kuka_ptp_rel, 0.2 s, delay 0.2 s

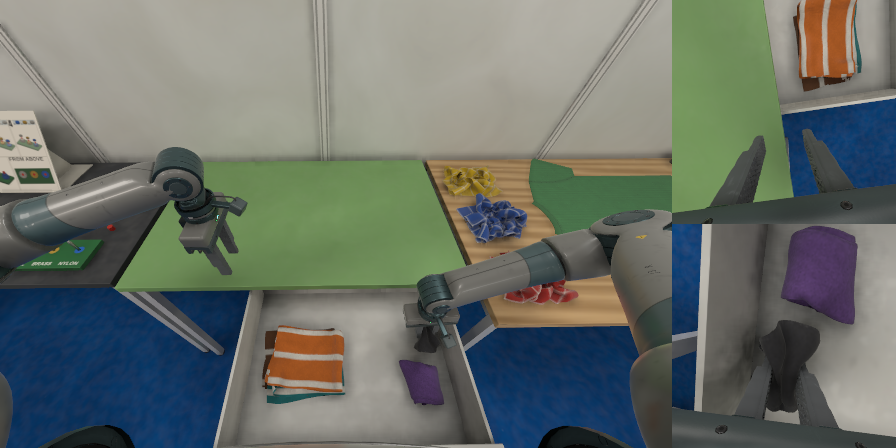R joints 72 42 -125 120 50 -69 -87, 390 -266 691, 0 -16 -99, -1 99 -16, 27. L joints 66 54 -68 128 80 -100 -18, 476 264 953, 1 0 -100, -100 -2 -1, 51. Torso joints 744. Base. Head 0 48. Camera 134 0 1467, 67 0 -75, 0 -100 0

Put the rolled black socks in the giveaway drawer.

R: PTP_REL {A1 -0.53, A2 0.19, A3 -0.19, A4 -1.02, A5 -0.41, A6 0.85, A7 -0.55}
R: GRIP(26.1)
